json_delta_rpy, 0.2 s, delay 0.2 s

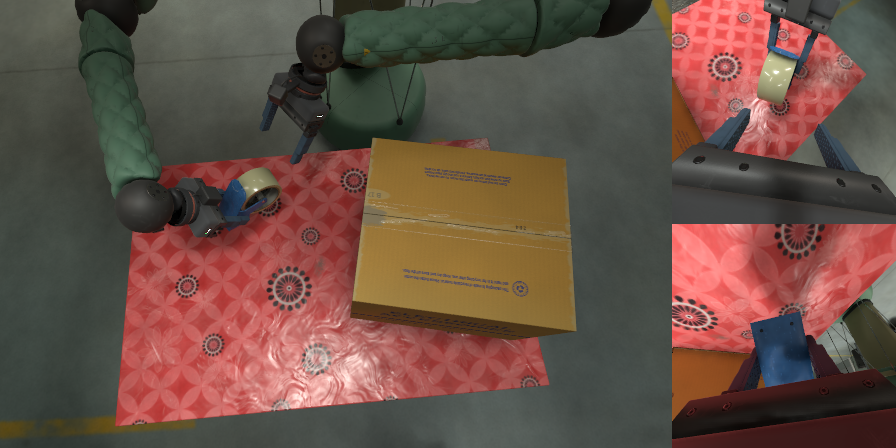R 835 -421 870, -27 50 -82, -89 -47 0, 57. L 736 -307 954, 33 -47 -82, -82 -58 0, 90. Camera 1164 -222 1638, -33 1 -94, 9 100 -2

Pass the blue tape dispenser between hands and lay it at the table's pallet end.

{"right": {"position": {"x": 21.5, "y": -30.7, "z": -5.3}, "rotation": {"roll": -0.4, "pitch": -0.2, "yaw": -8.2}, "grip": 0.43}, "left": {"position": {"x": -13.3, "y": 3.7, "z": 3.3}}}
